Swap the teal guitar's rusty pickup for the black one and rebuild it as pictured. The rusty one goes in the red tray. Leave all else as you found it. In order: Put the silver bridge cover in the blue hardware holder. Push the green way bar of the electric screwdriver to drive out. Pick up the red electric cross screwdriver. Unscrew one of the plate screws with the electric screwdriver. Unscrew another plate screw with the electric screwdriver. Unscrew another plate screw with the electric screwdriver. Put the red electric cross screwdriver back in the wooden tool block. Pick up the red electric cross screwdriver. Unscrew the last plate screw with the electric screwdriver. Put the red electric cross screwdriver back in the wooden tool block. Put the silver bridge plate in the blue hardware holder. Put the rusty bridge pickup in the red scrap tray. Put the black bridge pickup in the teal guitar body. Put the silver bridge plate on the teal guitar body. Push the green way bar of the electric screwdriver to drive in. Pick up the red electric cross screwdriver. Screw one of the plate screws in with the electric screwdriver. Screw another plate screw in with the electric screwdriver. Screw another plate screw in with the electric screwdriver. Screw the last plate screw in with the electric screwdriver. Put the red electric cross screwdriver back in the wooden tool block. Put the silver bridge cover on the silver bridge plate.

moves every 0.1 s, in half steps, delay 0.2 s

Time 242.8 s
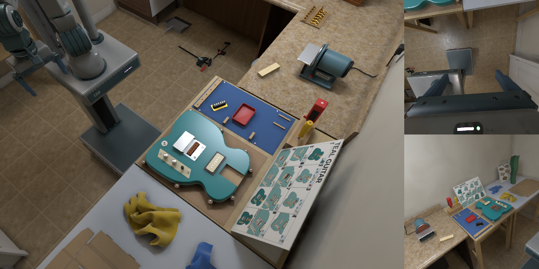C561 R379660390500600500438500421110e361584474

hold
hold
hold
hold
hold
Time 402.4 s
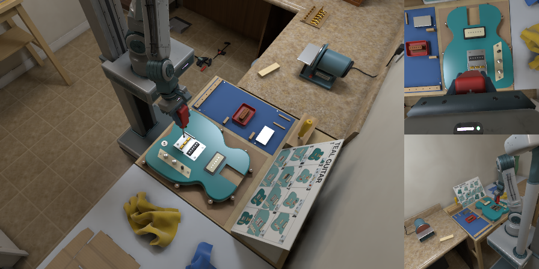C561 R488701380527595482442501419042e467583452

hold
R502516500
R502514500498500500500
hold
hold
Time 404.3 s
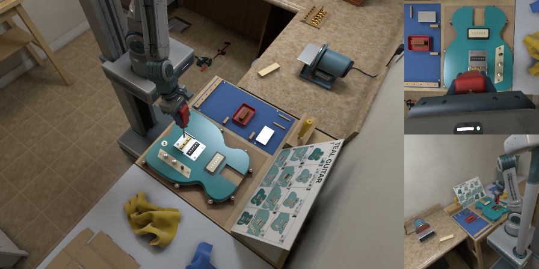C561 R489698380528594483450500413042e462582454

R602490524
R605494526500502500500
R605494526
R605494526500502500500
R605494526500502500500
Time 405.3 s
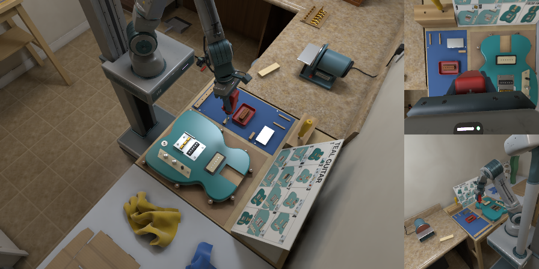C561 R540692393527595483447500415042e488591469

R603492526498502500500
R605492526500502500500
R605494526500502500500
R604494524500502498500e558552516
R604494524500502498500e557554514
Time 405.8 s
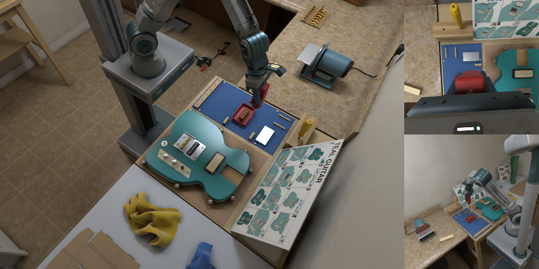C561 R568691400527595482445500417042e504602475

R604492524
R605494514498502500500
R606496504498504500500
R607500488
R602504473
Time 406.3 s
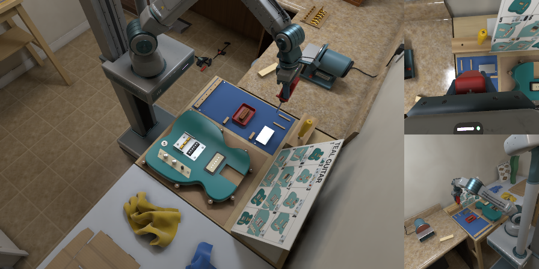C561 R595690405526595481443500418042e519618474

R593504456
R581506450
R562504456
R541504469
R519498482
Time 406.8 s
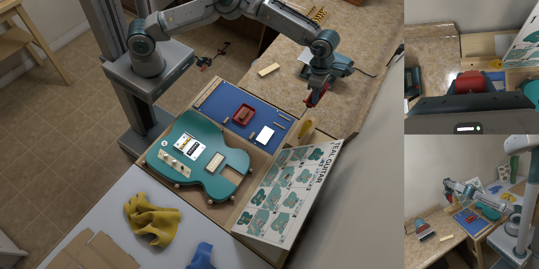C561 R620692397526595481442500418042e531639453

hold
hold
hold
R500498500
hold
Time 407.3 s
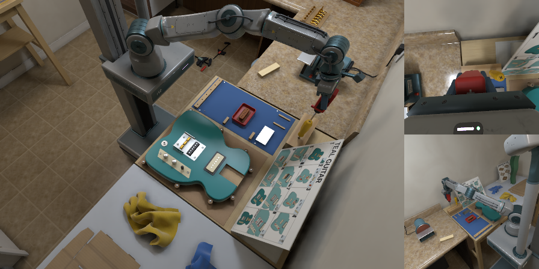C561 R624693394527595481442500418042e531643447

hold
hold
R498510502
R498522502
R500526502
R498524500
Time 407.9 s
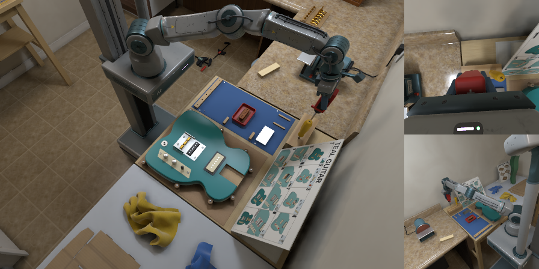C561 R624694394527595481443500418042e531644448

R498532500e506512515
R500540502
R500558502
R502580498
R507576495502502502490
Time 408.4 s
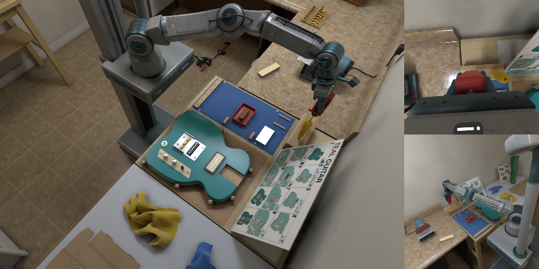C561 R623699394528594480443500418042e533645451

R500524500500500498490
R498504500499500496490
hold
hold
hold
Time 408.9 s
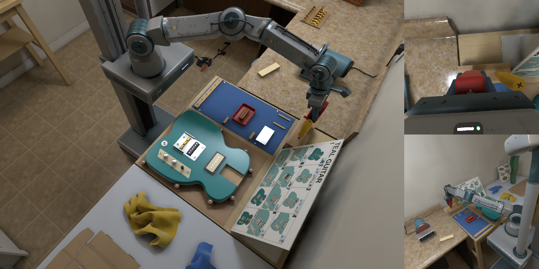C561 R624712394527595481442500418042e534649452

hold
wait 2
R502500500500500500524
hold
hold
R500500500
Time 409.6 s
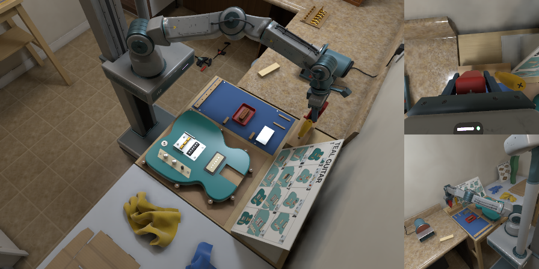C561 R624712394527595481442500418066e534649452

hold
hold
hold
R485500510
R465502523
R439506530502500502500
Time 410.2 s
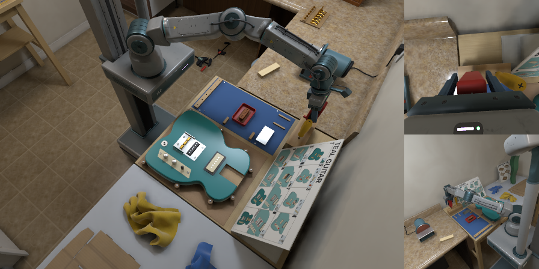C561 R624712394527595481442500418066e534648453

R422518526503500505540e484446558
R415534505509500511540
R415548486510500515540
R417554473512502518540
R417556473513502520540
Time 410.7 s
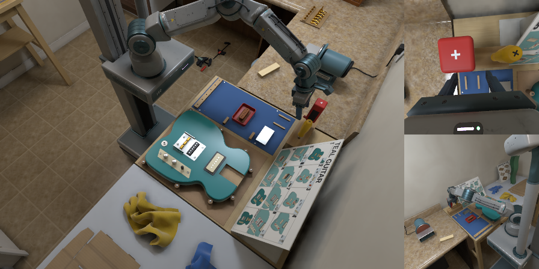C561 R606717399522596485442501418066e530636464

R417556475513500520524
R417556473514500518500
R425554476512502516500e505518475
R436550479510502515500
R461546489
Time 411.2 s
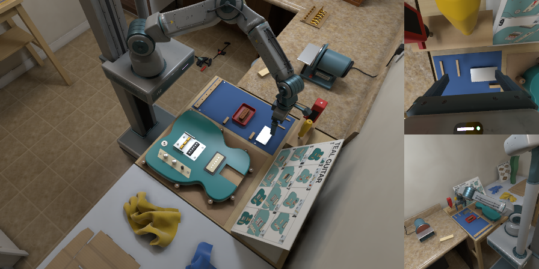C561 R584732392506600496442501419110e530638456

R483538494501500504500
R494520499
R498506500
R500500500
hold
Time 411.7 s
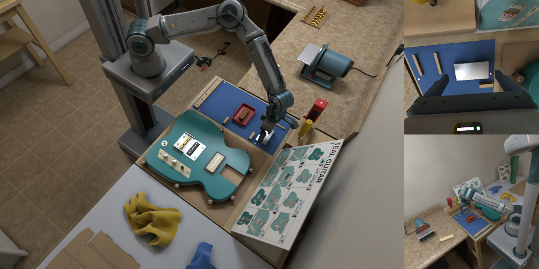C561 R577741390500600500441500419110e532642454

hold
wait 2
R500516500
R500530500
R500536498
R500530498
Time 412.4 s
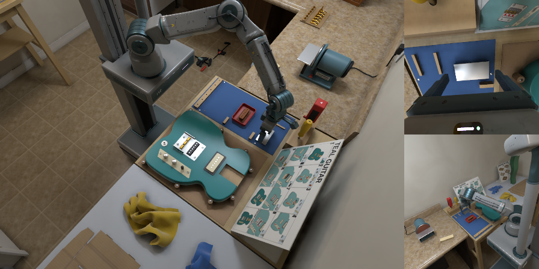C561 R577744390500600500441500419110e532643453

R498520500
hold
hold
R500498500500500500460
R500498500500500500460
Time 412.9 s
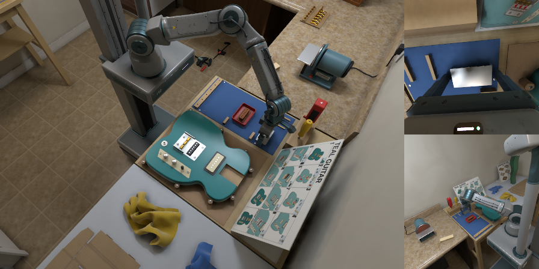C561 R577749390500600500441500419110e533646452

R500500500500500500460
R500500500500500500490
R500500500500500500490
R500500500500500500490
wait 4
R500474500
R496448499
R475428495e484452514
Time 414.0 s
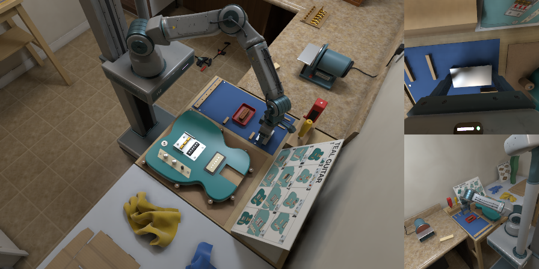C561 R577749390500600500441500419090e532645452

R447428491
R419446485
R397468482
R388484481
R386490480e469452490
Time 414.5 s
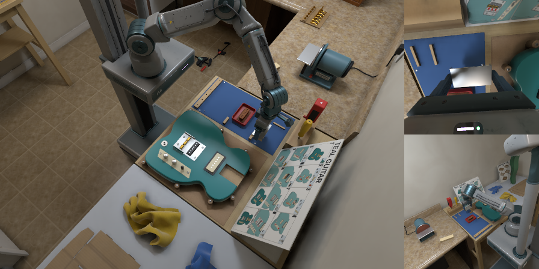C561 R564733387501600500441500419090e526629455

R386492480e470458486
R388492481e468458480
R388490481e467460475
R386492479e466462471
R386492480e464466467
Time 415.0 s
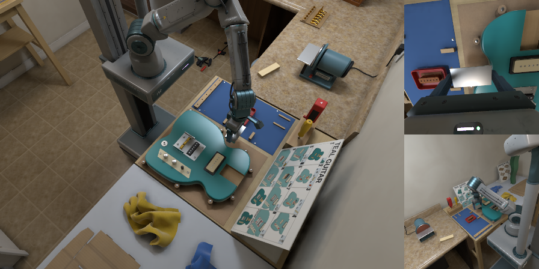C561 R535730382500600500441500419090e517617450

R388492481e462468465
R388492481500500500500e461470462
R388494481e459474458
R392496479e459478458
R401498483e463484459
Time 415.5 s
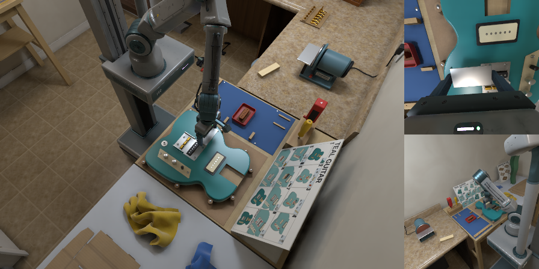C561 R505728377500600500441500419090e507608440

R433512489500502500500e479498463
R466526495
R490524497
hold
R500500500
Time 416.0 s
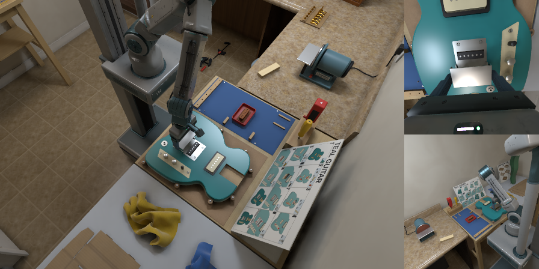C561 R487731374501600500441500420090e502608431

hold
hold
hold
hold
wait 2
R495506505
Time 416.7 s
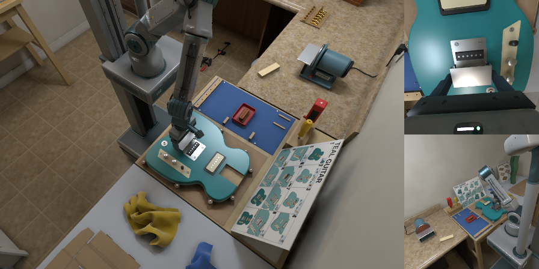C561 R487732374500600500441500419090e502608431

R491514509
R491518507
R496516501
hold
hold
hold
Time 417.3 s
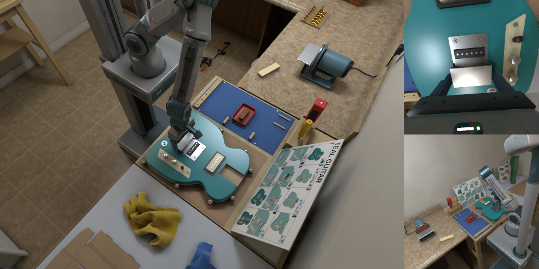C561 R485736375500600500441500419090e502609429

R500508500
R500518500
R500522500
R500524500
R500524500
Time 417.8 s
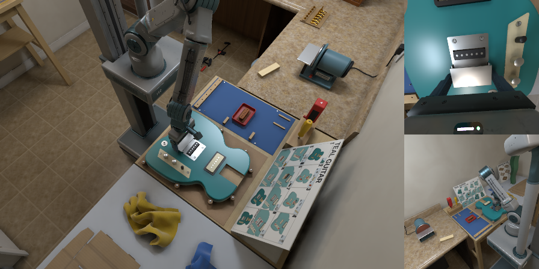C561 R485737375500600500441500420090e502610428

hold
hold
hold
R500508500
R500498500
R500496500
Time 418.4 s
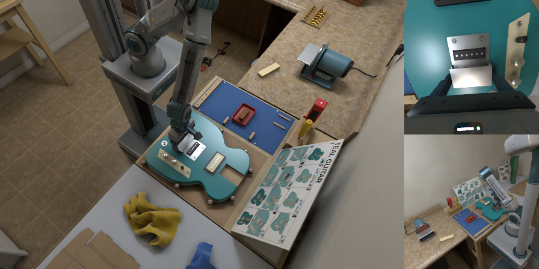C561 R485738375501600499441500419090e502610428

hold
hold
R500498500
R500500500500500500518
hold
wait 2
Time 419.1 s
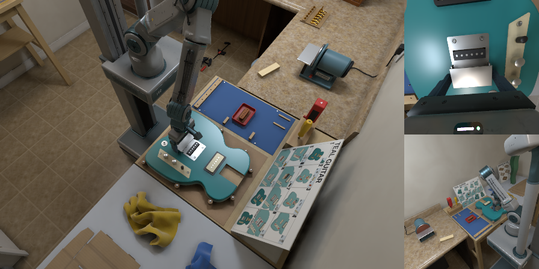C561 R485738375501600499441500419108e501609428

R500498500
R498480500
R498460502e498482530
R495436505
R489420509
R476414517
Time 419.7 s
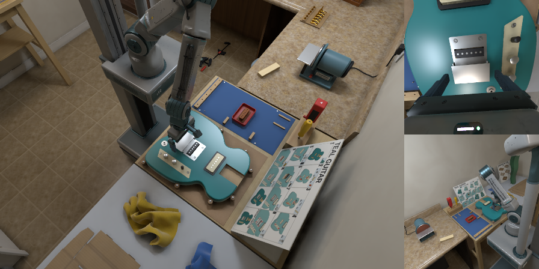C561 R485730376501600499441500419108e500605433

R464416525
R458426531502500502500e452454556
R458436531e455462552
R464452525e460470539
R476468517e468478526
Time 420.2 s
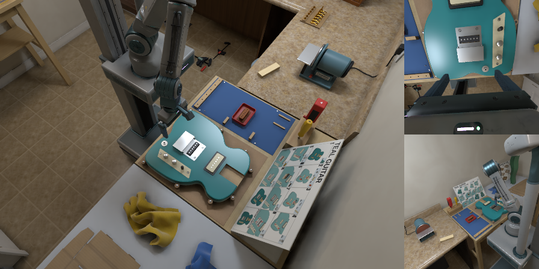C561 R476709382500600499441500419108e487592448

R487486508e486490512
Re497498506
R500500500
hold
hold
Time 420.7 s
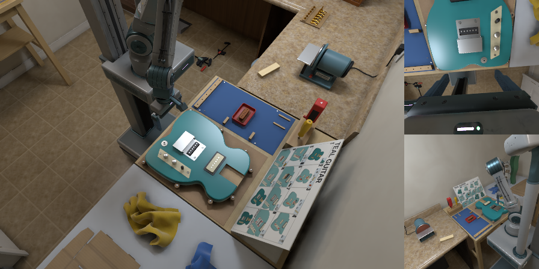C561 R473705384500600500441500419108e483590451

hold
hold
hold
hold
hold
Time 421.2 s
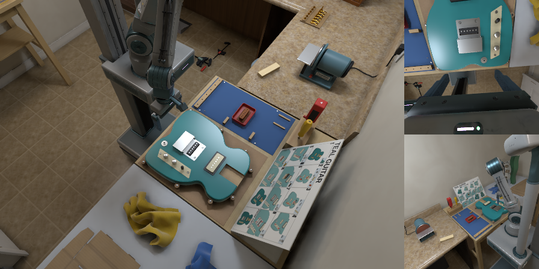C561 R473705384500600500441500419108e483590451

hold
hold
hold
hold
hold
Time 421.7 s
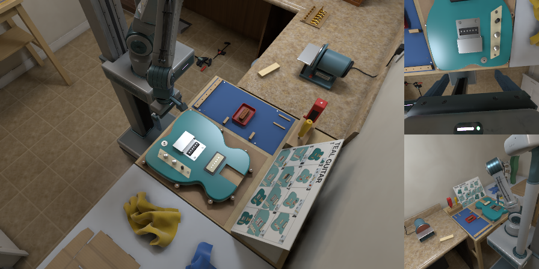C561 R473705384500600500441500419108e483590451

done
